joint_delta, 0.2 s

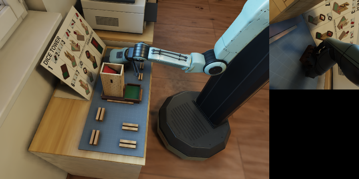R joints 30 5 98 -30 -65 -5, 484 -361 753, -29 -45 -85, 84 -54 0, 63, tips 19 0 149, 19 112 150, 8 53 90, -13 48 80. Torso joints 610. Base. Camera 735 295 1527, -26 -49 -83, -90 44 3

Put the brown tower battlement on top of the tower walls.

R500499498500504501482t501515501i501486501m500499496r500500496 B500500500
